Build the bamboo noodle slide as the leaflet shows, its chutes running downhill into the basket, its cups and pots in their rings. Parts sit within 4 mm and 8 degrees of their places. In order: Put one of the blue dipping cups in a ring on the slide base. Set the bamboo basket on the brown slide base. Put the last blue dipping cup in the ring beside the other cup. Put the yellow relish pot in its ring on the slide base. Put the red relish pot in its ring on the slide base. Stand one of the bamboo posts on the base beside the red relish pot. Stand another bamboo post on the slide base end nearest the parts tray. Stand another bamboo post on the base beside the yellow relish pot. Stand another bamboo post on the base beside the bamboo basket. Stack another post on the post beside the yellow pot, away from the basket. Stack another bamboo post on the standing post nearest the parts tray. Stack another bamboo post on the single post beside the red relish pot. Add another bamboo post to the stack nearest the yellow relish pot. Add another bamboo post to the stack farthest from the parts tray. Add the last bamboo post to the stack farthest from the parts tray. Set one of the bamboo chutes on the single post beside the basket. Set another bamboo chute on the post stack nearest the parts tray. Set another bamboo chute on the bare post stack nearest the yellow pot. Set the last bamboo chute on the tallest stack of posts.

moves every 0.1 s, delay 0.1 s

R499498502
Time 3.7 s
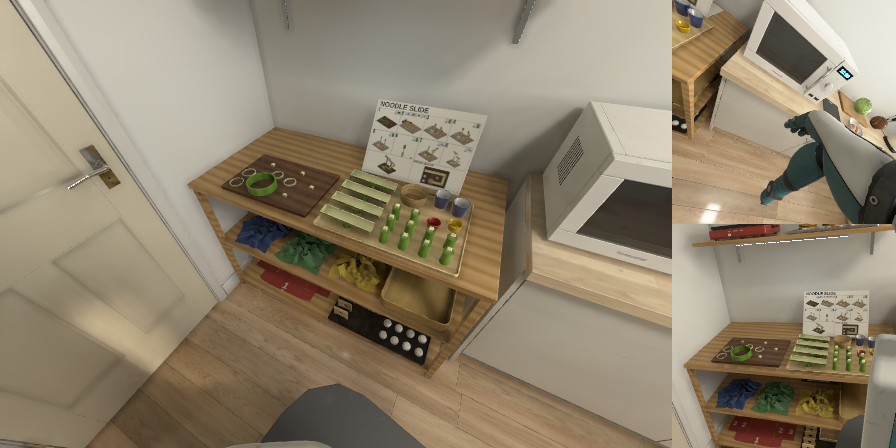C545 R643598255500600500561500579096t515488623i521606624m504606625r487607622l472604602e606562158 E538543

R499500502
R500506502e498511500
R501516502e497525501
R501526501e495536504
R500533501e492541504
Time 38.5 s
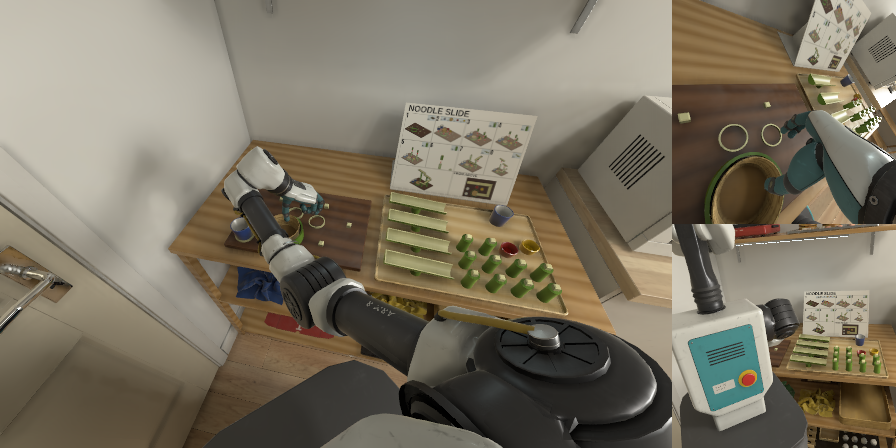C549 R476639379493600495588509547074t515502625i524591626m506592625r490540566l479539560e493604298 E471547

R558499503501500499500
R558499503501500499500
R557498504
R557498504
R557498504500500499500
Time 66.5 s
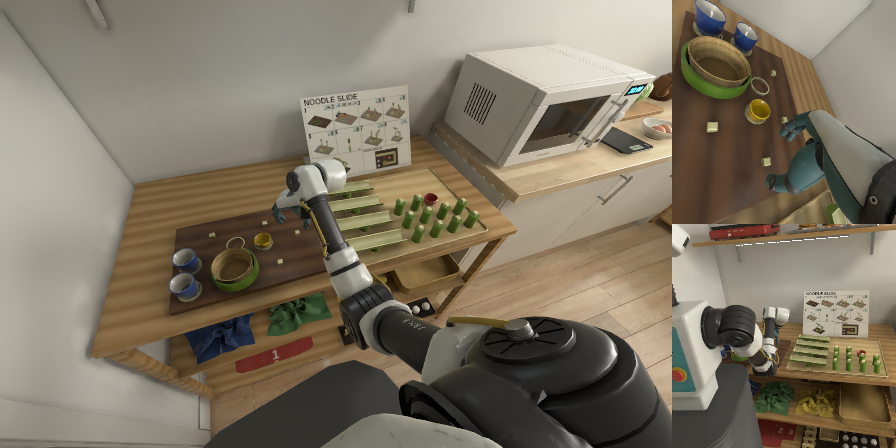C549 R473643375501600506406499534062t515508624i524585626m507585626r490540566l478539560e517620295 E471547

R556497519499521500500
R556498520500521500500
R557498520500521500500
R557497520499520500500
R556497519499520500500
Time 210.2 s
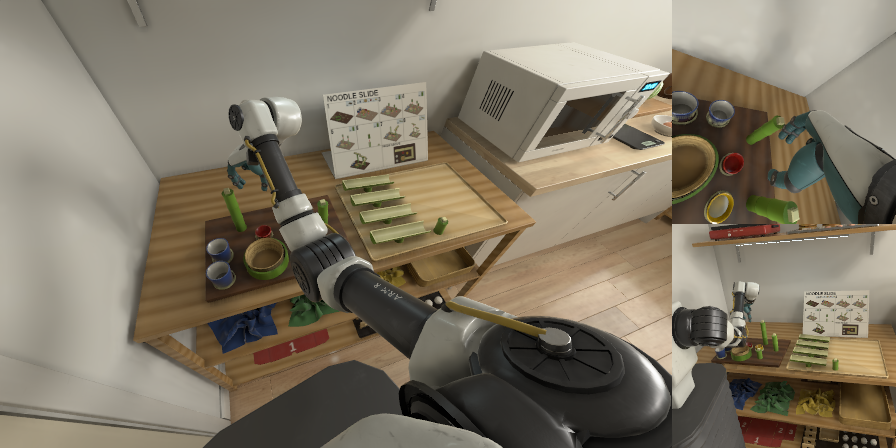C549 R448613379500600506403499523050t515514624i523579626m507580625r490540566l479539560e498598307 E471547

R556509500
R556509499498500500500
R556509500
R556510500
R556509500499499500500
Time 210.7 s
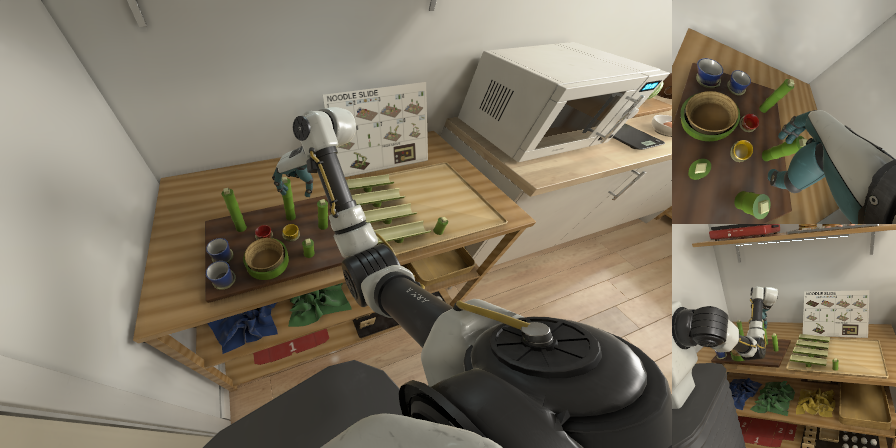C549 R474618379500600504402499522050t515514624i523579626m507580625r490540566l479539560e521608310 E471547

R556509500
R556509500
R556510500
R556510500499500500500
R555509500
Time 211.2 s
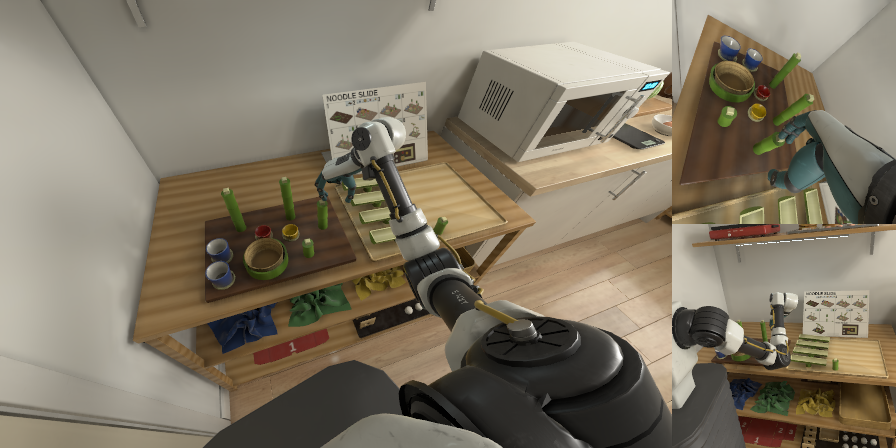C549 R504624380500600503402500521050t515514624i523579626m507580625r490540566l479539560e551610309 E471547

R555509500
R556509500499499500500
R557509500
R556509500
R555509500
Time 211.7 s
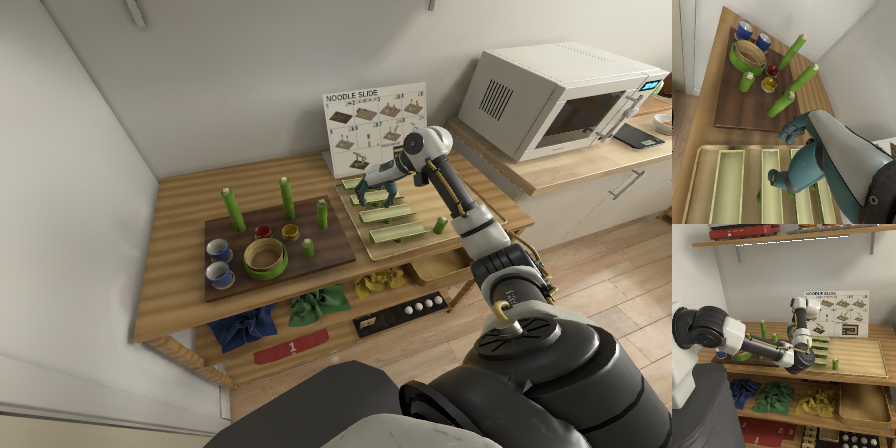C549 R529629381500600502402500520050t515514624i523579626m507580625r490540566l479539560e579599304 E471547

R556509500
R555509500499500500500
R556510500
R555510500499499500500
R554509500
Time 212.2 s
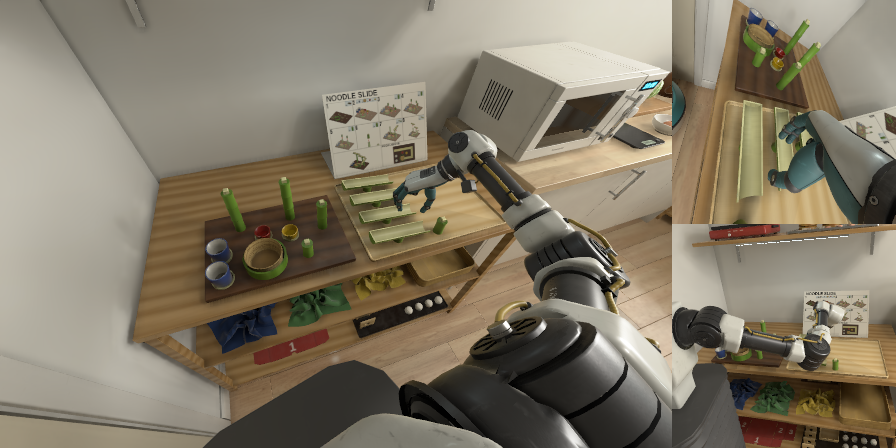C549 R560635382500600501402500520050t515514624i523579626m507580625r490540566l479539560e594586300 E471547

R547507499
R538505499
R528504499499500499500
R518502498
R508500498
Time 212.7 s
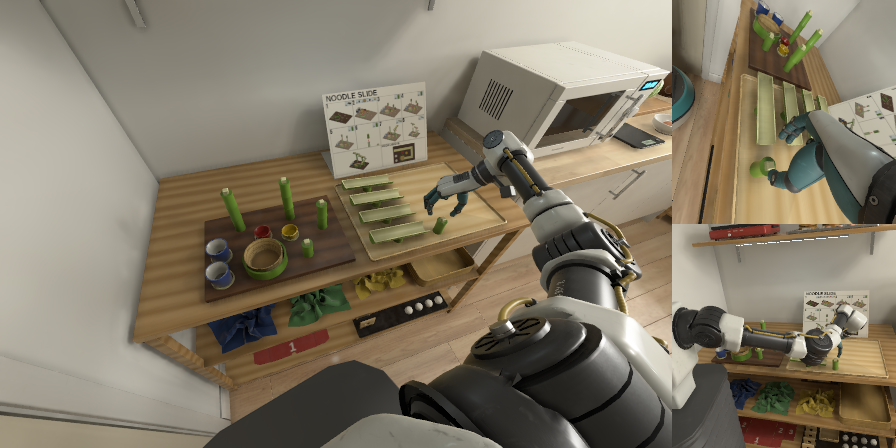C549 R582639382500600500402500520050t515514624i523579626m507580625r490540566l479539560e594583302 E471547

hold
hold
R499506498t500504500i500496500m500496500
R499514498501500500500t500505500i500495500m500495500
R498521497t500505500i500495500m500495500
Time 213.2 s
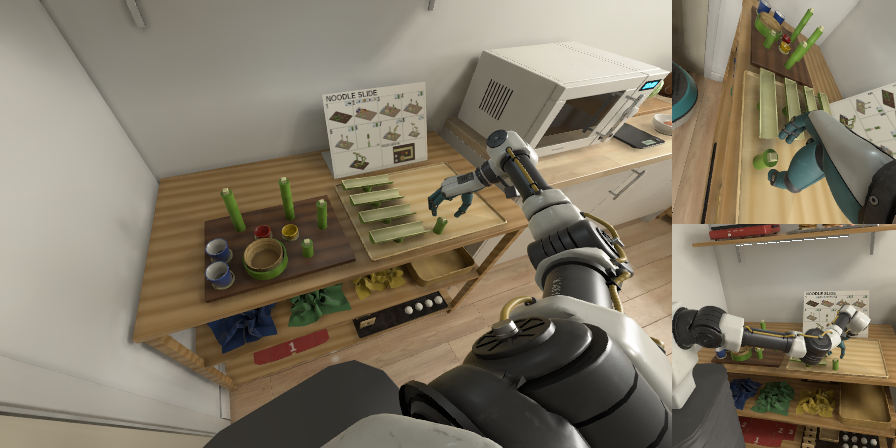C549 R584640382500600499402500519048t515515624i523578626m507579625r490540566l479539560e593583303 E471547

R499520498t500504500i500494500m500495500
R498518498t500504500i500494500m500495500
R499512498t500504500i500494500m500495500
R499506498t500504500i500494500m500495500
R499501498t500504500i500494500m500495500
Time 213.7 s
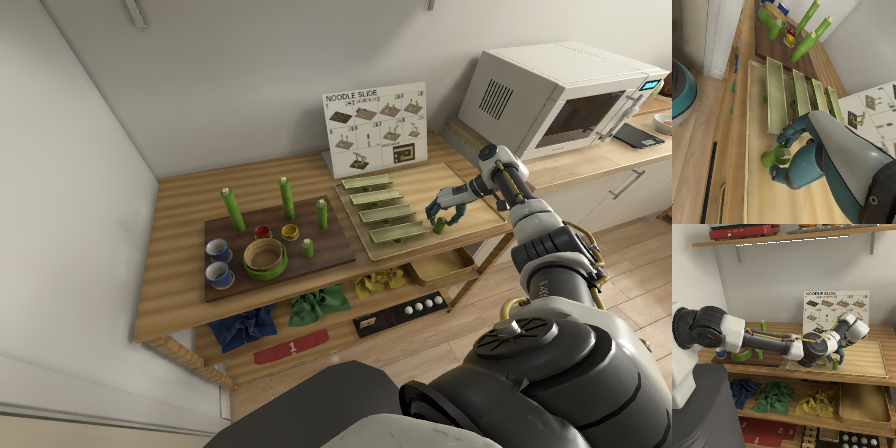C549 R584650382500600500402500519033t515522624i523569626m507570625r490540566l479539560e589588304 E471547

Rt500504500i500494500m500494500
Rt500499500i500500499m500494500
Rt500503499i500497499m500499499
R500498498t500509498i500496498m500498498r500500499l500501499
Rt501513497i499494499m500497498r500500497l501500497
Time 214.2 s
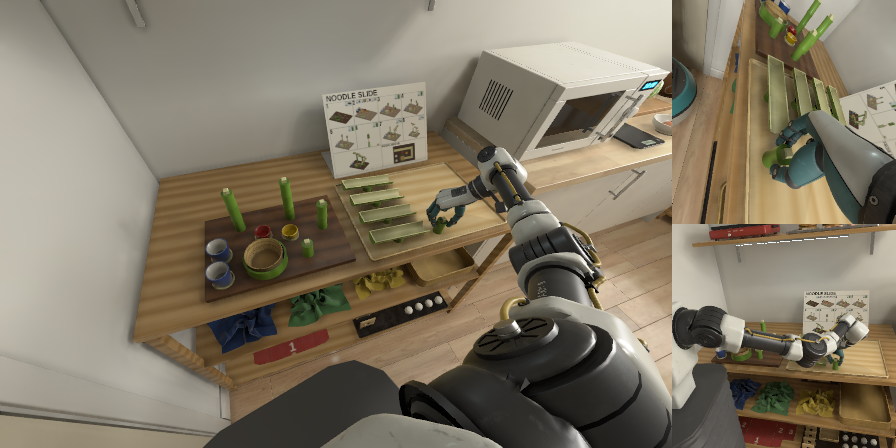C549 R584651382500600500402500519027t515522625i524564625m507565626r490540566l479539560e589588304 E471547

R499496498t501510498i499495499l501500497
R498491498r500500497l501500497
R497484498r500500497l501500497
R493475498m499496499r500500497
R484469498i499494499r500500497l500500498
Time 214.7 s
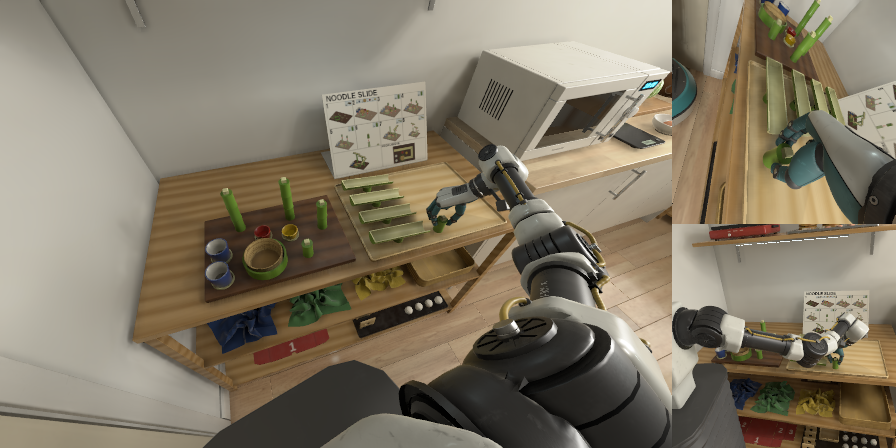C549 R584649382500600500402500519025t515524624i524564626m507565625r490540562l479539555e590587304 E471547

R469468498t502510498r500500497l500500498
R455471497i499494498l500501498
R447477497r500501498
R444480498l500501499
R444483498t501511498l500501499
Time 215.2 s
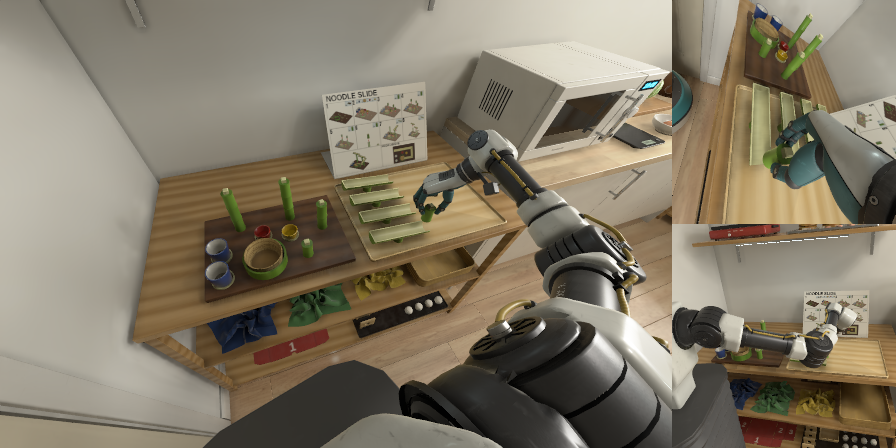C549 R570636382500600500402500519025t515524624i524564626m506565625r491540558l479540552e595584300 E471547

R443483499m500496498r499501499
R443483498l500501499
R443483499i499493498r499501499
R443483498t501512498r500502499
R443483498
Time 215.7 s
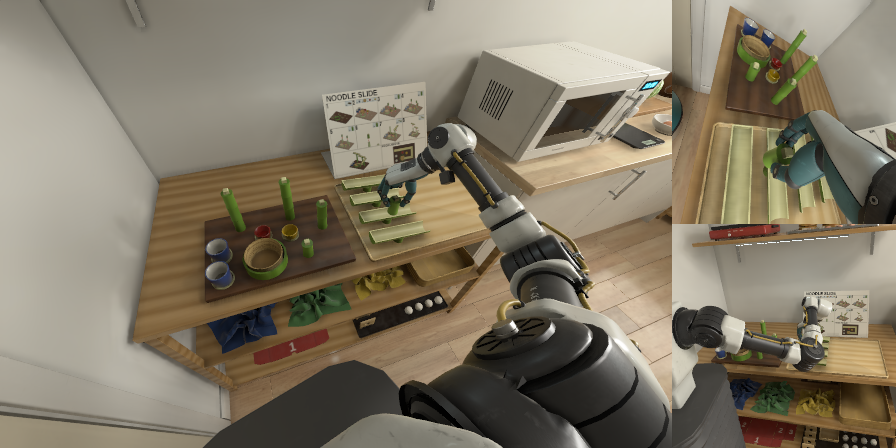C549 R540628381500600500402500519025t515524624i524564625m506565625r490541556l478541551e585594304 E471547

R444483498
R444483498
R443483498
R443483498
R444483498
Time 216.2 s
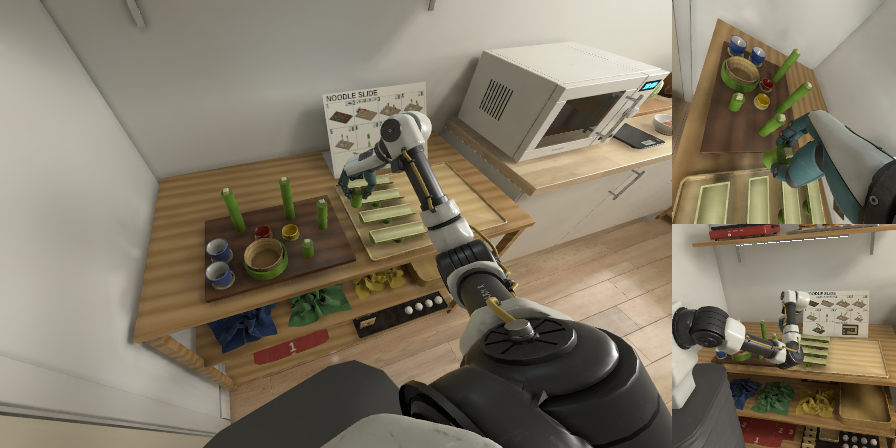C549 R512620381500600500402500519025t515524625i524564625m506565625r490543556l478541551e559605311 E471547

R444483498
R445483498
R443482498
R444483498
R444483497
